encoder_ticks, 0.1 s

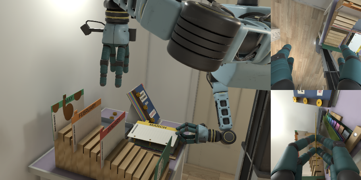R joints -11 34 -91 67 88 101 141, 186 -239 69, 100 -6 -4, -4 -11 -99, 0, tips 19 -6 130, 19 5 130, -19 6 130, -19 -5 131. L joints 98 58 -80 115 -79 103 -32, 415 218 461, 0 0 -100, 0 -100 0, 112, tips 19 66 131, 19 -66 131, -19 -66 131, -19 66 131. Torso joints 870. Base. Camera 301 895 663, 8 -94 -33, -99 -11 6
1920,2438,1014,2813,3053,3193,3651,0,19,-6,130,19,5,130,-19,6,130,-19,-5,131,3163,2709,1137,3355,1151,3224,1689,112,19,66,131,19,-66,131,-19,-66,131,-19,66,131,870,0,0,2048

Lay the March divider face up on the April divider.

1919,2427,1016,2791,3062,3176,3695,0,19,13,118,19,-26,107,-19,-26,107,-19,27,107,3163,2709,1137,3355,1151,3224,1689,112,19,66,131,19,-66,131,-19,-66,131,-19,66,131,870,0,0,2048
